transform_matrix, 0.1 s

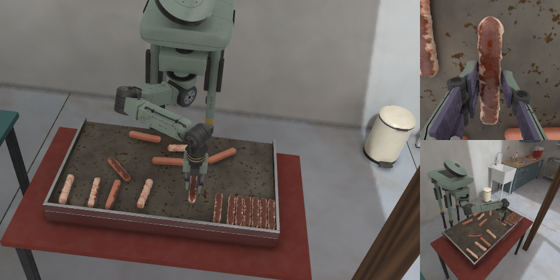R 729 114 77, -1 0 -100, 4 -100 0, 28. Base. Camera 1789 153 1284, -74 0 -68, -8 99 9
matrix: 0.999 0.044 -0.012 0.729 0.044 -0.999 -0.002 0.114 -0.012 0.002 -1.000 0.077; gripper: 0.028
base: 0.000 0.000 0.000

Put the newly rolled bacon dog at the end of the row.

matrix: 1.000 0.009 0.000 0.741 0.009 -1.000 0.000 0.143 0.000 0.000 -1.000 0.071; gripper: 0.026
